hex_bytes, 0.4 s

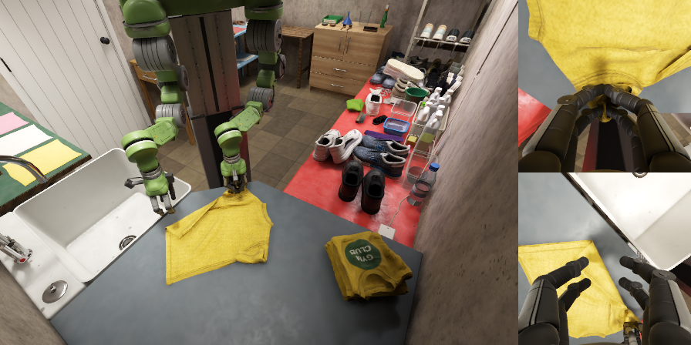R -346 656 541, 0 100 1, -22 -1 98, 44, tips 19 -30 147, 18 30 147, -18 30 147, -18 -30 147. L -123 726 677, 0 100 -1, -99 0 -16, 0, tips 18 4 147, 18 -5 148, -18 -7 146, -18 8 146. Base. Camera 1621, -3 69 72, 100 5 0

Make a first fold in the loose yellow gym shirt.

7987588887FE8016C7AAB80080E8008008008008007F1800800800800800800800800800800FFF800800800800800800800800800800800800800800800
